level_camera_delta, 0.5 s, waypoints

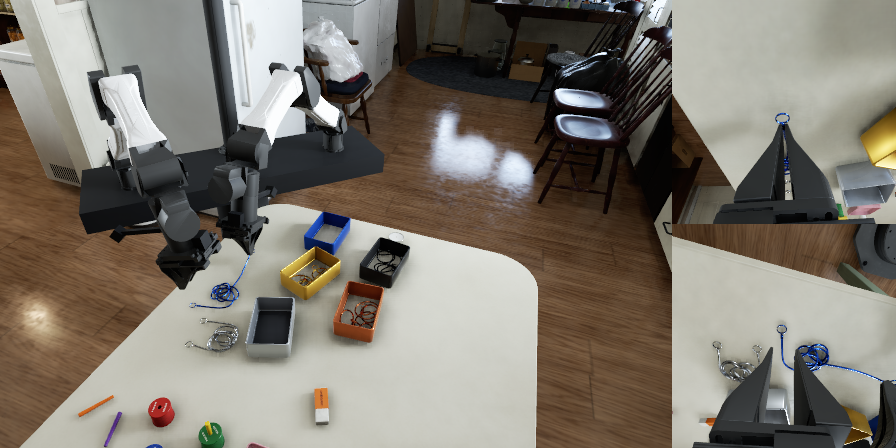R -300 615 638, 21 97 -8, 22 3 97, 22. L -191 648 779, -9 94 -32, 97 1 -26, 3. Camera 679, 1 59 81, 100 -2 0

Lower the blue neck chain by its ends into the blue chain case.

R520520493505493509500 L504461502495501503498
